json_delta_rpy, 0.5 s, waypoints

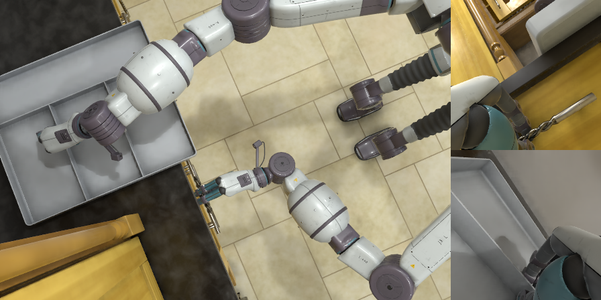R 1115 -306 931, 14 -41 -90, 99 0 16, 0, tips 22 52 150, 30 69 153, 6 71 153. L 832 6 788, 87 0 -50, -50 1 -87, 0, tips 22 -52 152, 30 -71 154, 5 -71 154. Camera 772 39 2196, -4 -9 -99, -92 40 0

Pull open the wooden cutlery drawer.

{"right": {"position": {"x": -69.2, "y": 1.9, "z": 2.8}, "rotation": {"roll": 0.0, "pitch": 19.5, "yaw": -0.2}, "thumb": {"thumb_x": 2.6, "thumb_y": 23.1, "thumb_z": -11.1}, "index": {"index_x": -0.7, "index_y": -18.9, "index_z": -8.4}, "middle": {"middle_x": 0.3, "middle_y": -8.2, "middle_z": -3.5}}, "left": {"position": {"x": -79.0, "y": -0.2, "z": 3.4}, "rotation": {"roll": 0.0, "pitch": -0.2, "yaw": -0.1}, "thumb": {"thumb_x": 3.6, "thumb_y": -28.5, "thumb_z": -13.8}, "index": {"index_x": -0.9, "index_y": 21.6, "index_z": -9.2}, "middle": {"middle_x": 0.7, "middle_y": 9.4, "middle_z": -4.3}}}
